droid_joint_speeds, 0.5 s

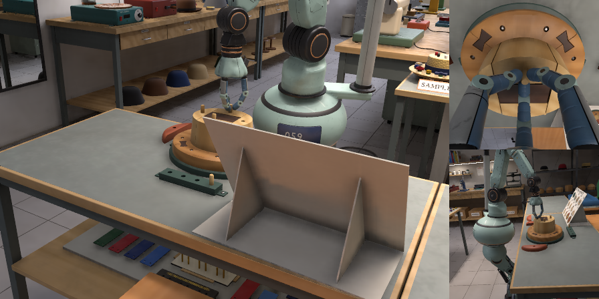R joints 46 5 138 12 32 -95, 214 -217 155, 3 1 -100, 77 63 3, 8, tips 0 -11 146, 12 6 146, -10 5 147. Torso joints 290. Base. Camera 1563 -50 591, -91 -12 -39, -14 99 2

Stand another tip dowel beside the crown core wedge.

[0.00, 0.00, 0.00, 0.00, 0.00, 0.00, 0.91, 0.000, -0.018, 0.006, 0.020, 0.009, 0.007, -0.020, 0.011, 0.007, 0.000, 0.000, 0.000, 0.000]
